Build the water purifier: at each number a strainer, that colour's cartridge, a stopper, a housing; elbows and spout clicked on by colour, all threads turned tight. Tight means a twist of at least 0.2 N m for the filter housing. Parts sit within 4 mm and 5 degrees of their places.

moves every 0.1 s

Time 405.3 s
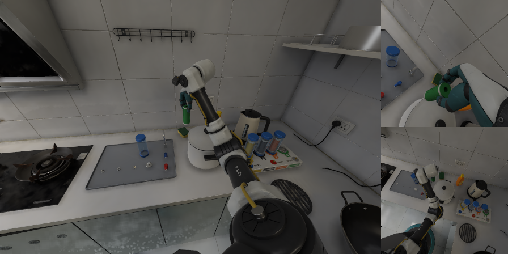C536 R498578399500600500453500588027t515525624i524566626m506567625r490543556l478542551e539590335 E455534

B500465416
B499466417
B499466418
B500467421
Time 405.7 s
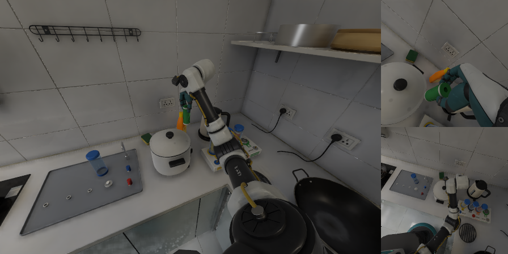C536 R498578399500600500453500588027t515525624i524566626m506567625r490543556l478542551e539590334 E455534

B500469425
B500472432
R499497498 B500474437
B501477444
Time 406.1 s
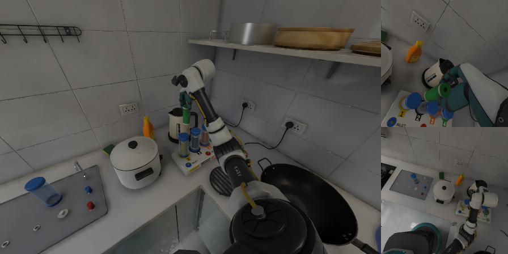C536 R498578399500600500453500588027t515525624i524566626m506567625r490543556l478542551e538590334 E455534

B501480452
B501483460
B500487469
B500491479
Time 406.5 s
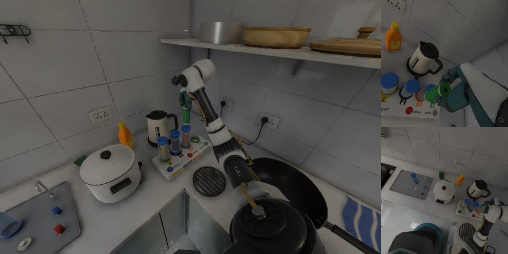C536 R498578399500600500453500588027t515525624i524566626m506567625r490543556l478542551e538590334 E455534

B500495488
hold
hold
hold
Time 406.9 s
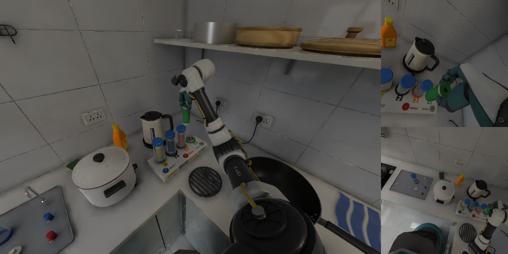C536 R498578399500600500453500588027t515525624i524566626m506567625r490543556l478542551e538590335 E455534

hold
hold
R504504509500498500500
R506511521500495500500
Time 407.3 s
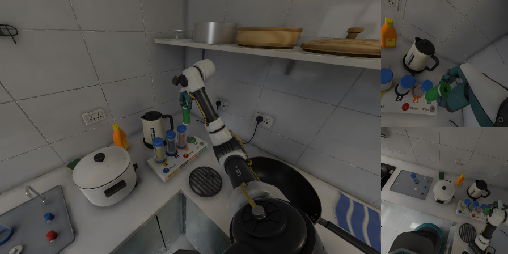C536 R498578400500600500453500588027t515525624i524566626m506567625r490543556l478542551e539589335 E455534

R509519535500492500500
R511523542500490500500
R512528545501489500500
R511533542501489500500
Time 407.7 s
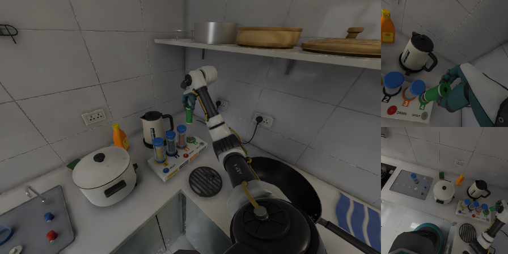C536 R502588415500600499442501582027t515525624i524566626m506567625r490543556l478542551e537586336 E455534

R509541532501493500500
R506548521501496500500
R503554510
R501554502
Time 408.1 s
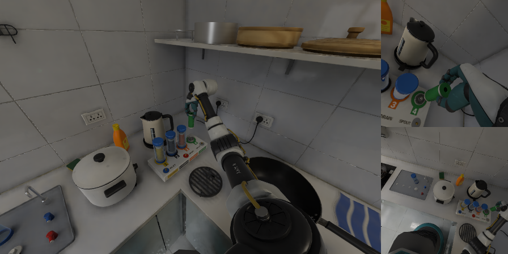C536 R505606425500600499437501577027t515525624i524566626m506567625r490543556l478542551e536588336 E455534

R500546498
R500533498
R500517498
hold
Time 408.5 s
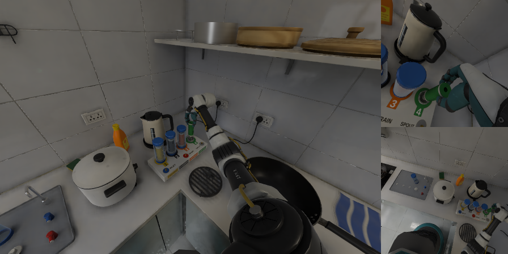C536 R505621425500600500437500577027t515525624i524566626m506567625r490543556l478542551e538594333 E455534

hold
hold
Rt504526492i497486496
hold
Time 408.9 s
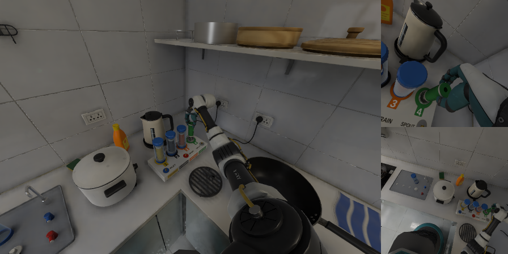C536 R505621425500600500437500577027t515525624i524566626m506567625r490543556l478542551e538594333 E455534

hold
hold
hold
R500501497500500501500
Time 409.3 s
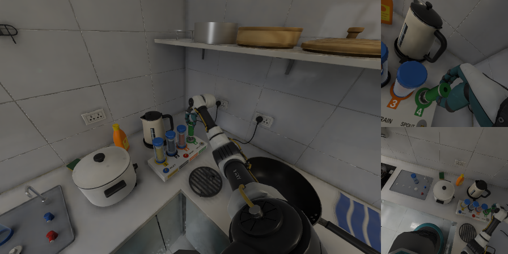C536 R505621425500600500437500577027t515524624i523566626m506567625r490543556l478542551e538594333 E455534

R501505496500500502500
R501509496
R501510497
R500510498
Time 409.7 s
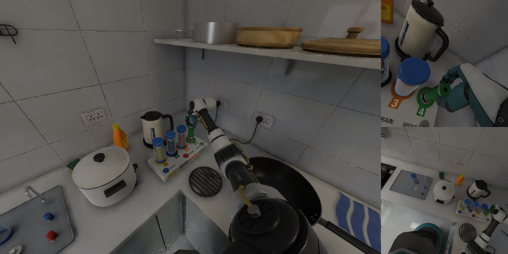C536 R505625425498600500437499577027t515524624i523566626m506567625r490543556l478542551e540595332 E455534

R499510498
R499506498
R500501498
hold
Rt502526492
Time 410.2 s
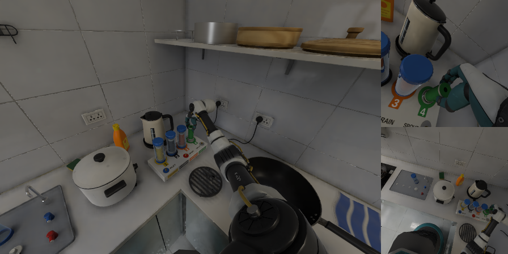C536 R505627425498600500437499577027t515525624i523566626m506567625r490543556l478542551e540596331 E455534

hold
Rt501513497i499492498m500494498
R500498498t501500500i500500501m500499500
R500497498t500498500i500502500m500502500
R500496498t500496500i500504500m500504500
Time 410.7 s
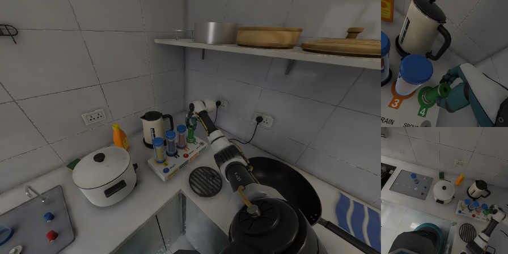C536 R505627425498600500437499577031t516522625i523568627m506568625r490543556l478542551e540596331 E455534

R500490498t500497500i500504499m500504500
R500481498m500503500
R500469498t500499500i500503500r500499502l500499501
R500460498t500501500i500502500r500497503l501497503
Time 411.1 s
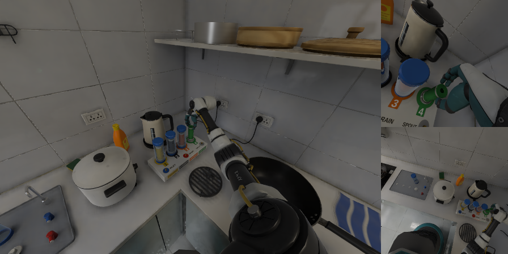C536 R505622425498600500437499577037t515520625i523572626m506572625r490542556l478541551e540595332 E455534

R500453498r500498506l501498505
R500449498m501500500r500499504
R500452498r500500503l500500503
R500459498r500500502
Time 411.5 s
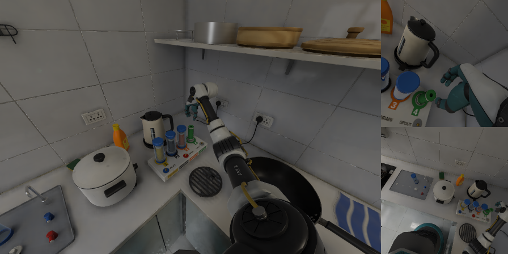C536 R505604425498600500437499577037t516521625i523573626m506572625r490540562l479539556e538588336 E455534

R500471498r500500502l500500502
Rr500500502
Rr500500502l500500502
Rr500500502
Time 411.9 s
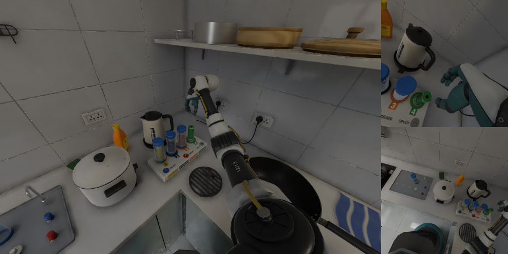C536 R505597425498600500437499577037t516521625i523573626m507572625r490540564l478539558e536584337 E455534

R500498498r500500502l500500502
hold
B499503506
B498509516
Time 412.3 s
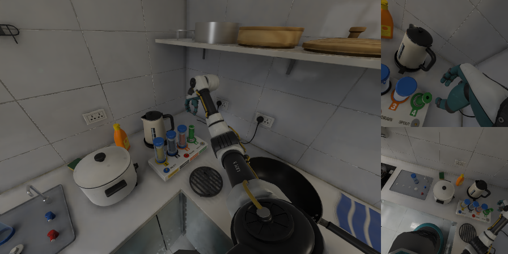C536 R505597425498600500437499577037t516521625i523573626m507572625r490540566l478539560e536584337 E455534

B497516528
B495522539
B493527550
B492532560
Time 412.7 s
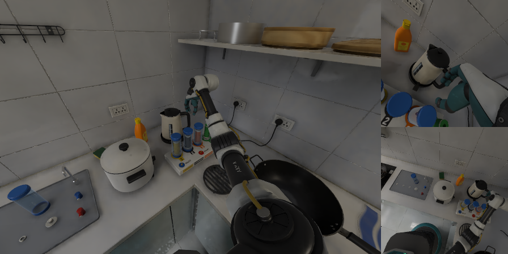C536 R504597424498600500437499577037t516521625i523573626m507572625r490540566l478539560e539584337 E455534

B490536567
B489538572
B488541578
B488543581
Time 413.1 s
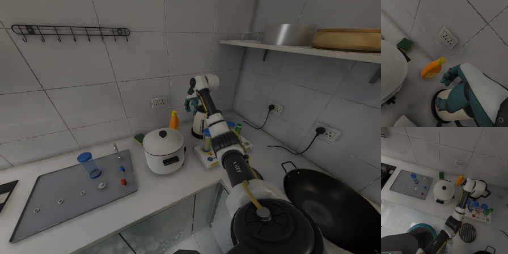C536 R505597424498600500437499577037t516521625i523573626m507572625r490540566l478539560e540584337 E455534

B488543580
B488543580
B489541577
B489538573
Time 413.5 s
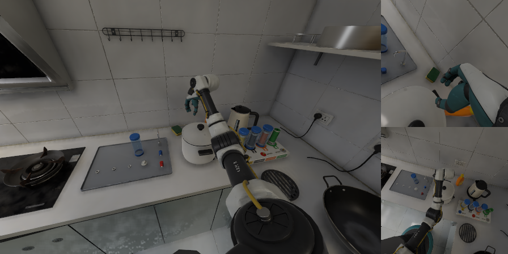C536 R505597425499600500437499577037t516521625i523573626m507572625r490540566l478539560e540584338 E455534

B490535566
B492531559
B494526549
B495520538
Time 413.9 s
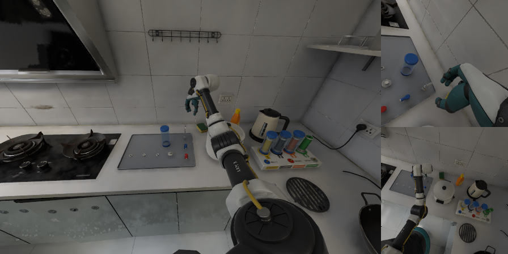C535 R506597425499600500437499577037t516521625i523573626m507572625r490540566l478539560e539584338 E455534

B496515527
B498508515
hold
hold
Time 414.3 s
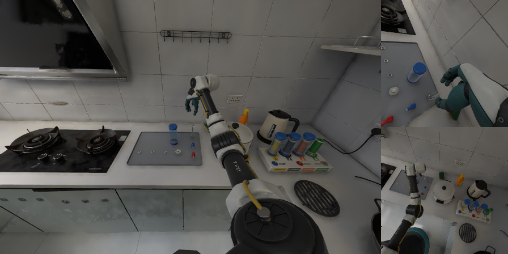C535 R506597425499600500437499577037t516521625i523573626m507572625r490540566l478539560e536584338 E455534

hold
hold
hold
hold
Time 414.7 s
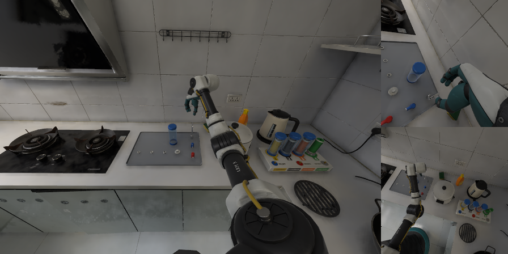C536 R505597425498600500437499577037t516521625i523573626m507572625r490540566l478539560e535584337 E455534

hold
hold
hold
hold
hold
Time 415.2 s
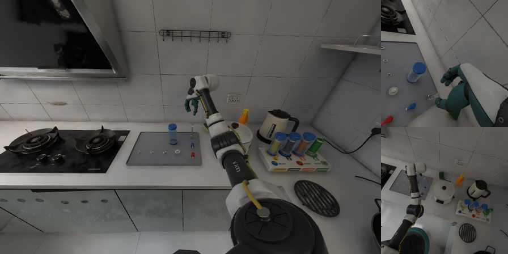C536 R505597425498600500437499577037t516521625i523573626m507572625r490540566l478539560e535584337 E455534

R495510493t499505500i501494500m500495500
R489525488500499500500
R484541483500498500500t500505500i500494500m500495500
R481549481500497500500t500501500i500498500m500499500
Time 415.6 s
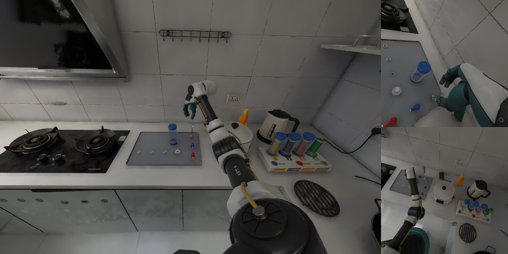C536 R502605422499600500436499577027t515525625i524567626m507567625r490540566l478539560e538590334 E455534

R478554479500497499500t501508498i499495499m500497499r500500499l501500499
R477555478500497499500t500502500i500499500m500498500r499500500l501500500
R478555478500497500500t501508498i499495499m500496499r500500499l501500499
R478555478500497500500t500497500i500501500m500501500r500500501l500500501
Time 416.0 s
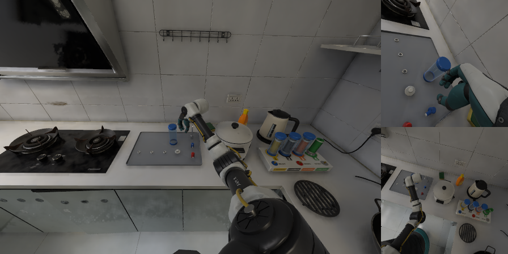C536 R493627414499600500433500574020t515530624i523564625m507565625r490540566l479539559e540603327 E455534

R479553479t500499500m500501500l500500501
R479552480500498499500t499497501m500501501l500500501
R483544483500498500500
R486534486501498500500l500500499
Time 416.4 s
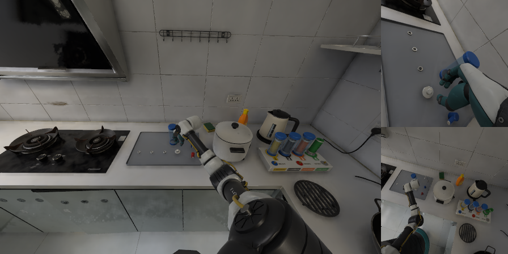C536 R486647407500600499431501572022t515528624i523565625m507566625r490540567l479539560e536613320 E455534

R493518492
R497506496
hold
hold
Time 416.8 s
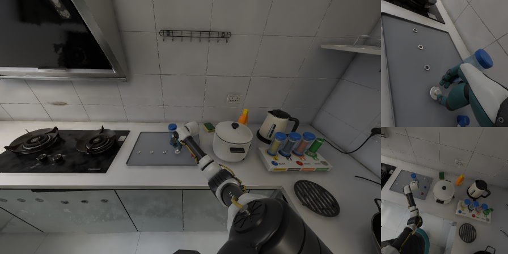C536 R484652406500600500430500571022t515528624i523565625m507565625r490540567l479539559e535615317 E455534

hold
R500503497
R500508497
R500513497
R499513498
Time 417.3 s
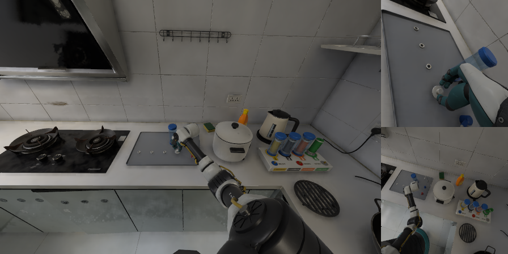C536 R484656405500600500430500571022t515528624i523565625m507565625r490540567l479539559e535616317 E455534

R499508498
R500503499
hold
hold
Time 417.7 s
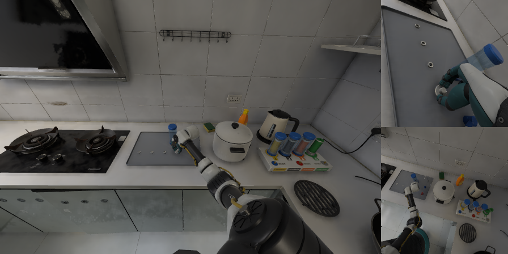C536 R484658405500600500430500571022t515528624i523565625m507565625r490540567l479539559e534617316 E455534

hold
Rt500505500i500496500m500495500
hold
Ri500496500m500494500
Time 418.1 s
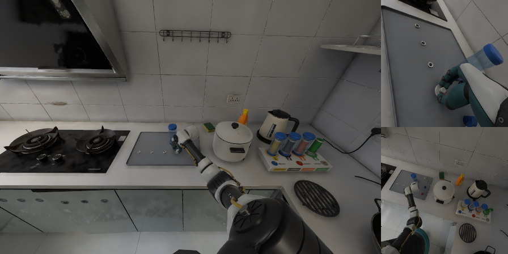C536 R484658405500600500430500571016t515531624i523562625m507562625r490540567l479539559e534617316 E455534

Rt500504500i500495500m500495500
Rt500499500i501500500m500494500
Rt500503499i500499499m500498499r500500499
Rt501509498i499498499m499497498r500500497l500500498
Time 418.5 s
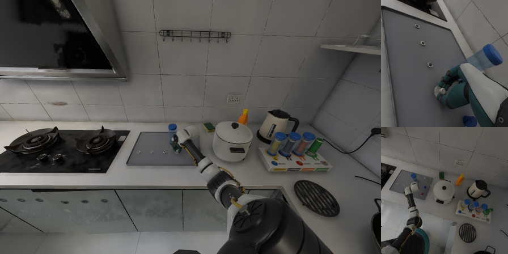C536 R484658405500600500430500571013t515531625i524560625m507558626r490540566l479539559e534617316 E455534

Rt501511497i499497499l501500497
R500498498t501509498r500500497
Rt500506498i500498500m500495498r500500497l501501497
R500496499t499506498m500494498r500500497
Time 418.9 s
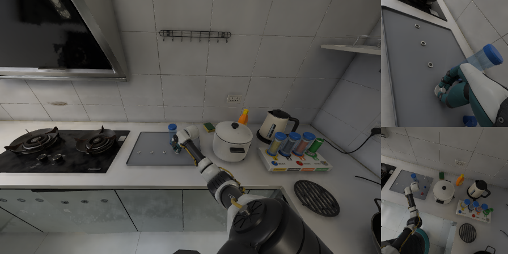C536 R484658405500600500430500571009t516535624i523558625m506559625r490540563l479539556e534617316 E455534

R500493499t499508497i500497499m500493497r500500497l500500498
R500488499t499510497i499497499r500500497l500500498
R500485498l500500498
R503480500500499500500r500501497l500501498
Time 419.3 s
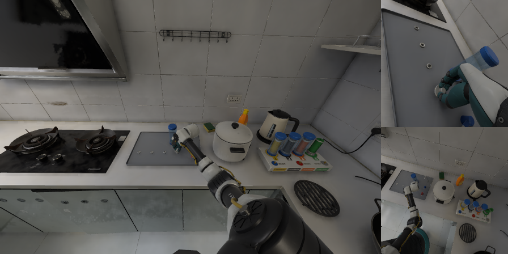C536 R484655405500600500430500571008t516535624i523557624m506558625r490540559l479540553e535616316 E455534

R506474504l500501498
R512466509
R516457513500499500500
R519450515500498500500t499510497i500497499r499501499l500501499
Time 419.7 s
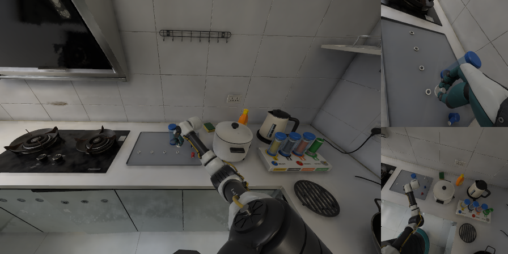C536 R488644408500600500429500571008t516535624i523557624m506558625r490541557l478541552e538611321 E455534

R520446516500498500500
R520446516499498500500
R520447516499498500500r500502499
R520447516500498500500
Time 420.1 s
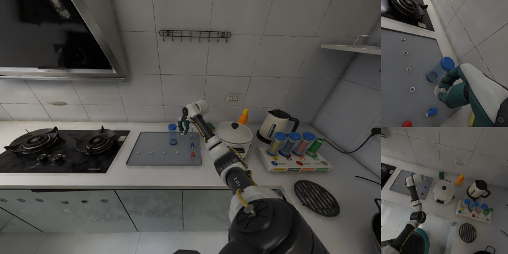C536 R495624415500600499427500569008t515535624i523557624m506558625r490542556l478542551e540600329 E455534

R520446516501498500500
R520446516501498500500
R520446516500498500500
R518453514
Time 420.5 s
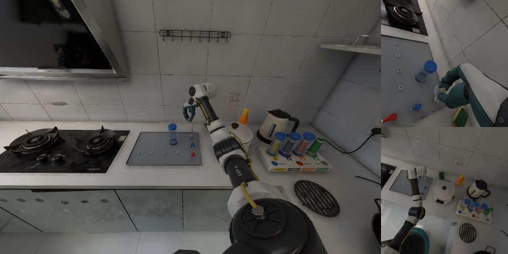C536 R503605422500600500425500567008t515535624i523557624m506558625r490543556l478542551e538587336 E455534

R514462510500499499500
R509475506
R504486502
hold
